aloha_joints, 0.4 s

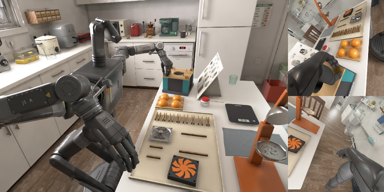R joints 71 125 -37 131 100 -73 37, 274 -455 1068, 0 0 -100, 94 -35 0, 96, tips 15 -12 123, 21 106 124, 4 106 125, -13 107 122, -28 104 102. L joints 96 106 -86 90 124 -78 -69, 308 560 916, 0 0 -100, -65 76 0, 17, tips 18 -31 124, 23 -63 125, 7 -63 125, -10 -43 56, -22 -42 51. Torso joints 218. Base. Camera 444 -799 1452, -21 86 -47, 98 20 -6
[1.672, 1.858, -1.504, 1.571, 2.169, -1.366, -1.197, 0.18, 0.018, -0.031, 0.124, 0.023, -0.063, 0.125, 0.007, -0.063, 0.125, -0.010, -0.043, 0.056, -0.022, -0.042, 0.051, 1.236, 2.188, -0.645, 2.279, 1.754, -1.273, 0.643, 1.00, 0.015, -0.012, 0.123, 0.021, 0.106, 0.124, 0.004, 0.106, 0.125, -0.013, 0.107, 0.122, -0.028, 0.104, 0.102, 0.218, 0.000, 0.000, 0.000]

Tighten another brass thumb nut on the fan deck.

[1.673, 1.832, -1.504, 1.538, 2.186, -1.415, -1.268, 0.02, 0.011, -0.064, 0.109, 0.021, -0.047, 0.119, 0.006, -0.047, 0.118, -0.010, -0.043, 0.056, -0.021, -0.042, 0.051, 1.236, 2.188, -0.646, 2.279, 1.754, -1.273, 0.643, 1.00, 0.015, -0.012, 0.123, 0.021, 0.106, 0.124, 0.004, 0.106, 0.125, -0.013, 0.107, 0.122, -0.028, 0.104, 0.102, 0.218, 0.000, 0.000, 0.000]
